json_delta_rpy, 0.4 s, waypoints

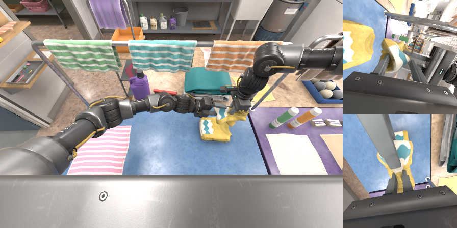R 477 -302 1086, 0 0 -100, 100 -1 0, 14. L 478 -243 1085, 5 -94 -33, 0 -33 94, 55. Base. Head 0 58. Camera 119 0 1627, 53 0 -85, 0 -100 0

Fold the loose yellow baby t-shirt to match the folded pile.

{"right": {"position": {"x": 0.0, "y": 0.1, "z": 0.1}, "grip": 0.10}, "left": {"position": {"x": 0.4, "y": -0.2, "z": 0.2}, "grip": 0.46}, "base": {"forward": -0.1, "left": 0.0, "turn_left": 0.0}, "head": {"pan": 0.1, "tilt": 0.0}}
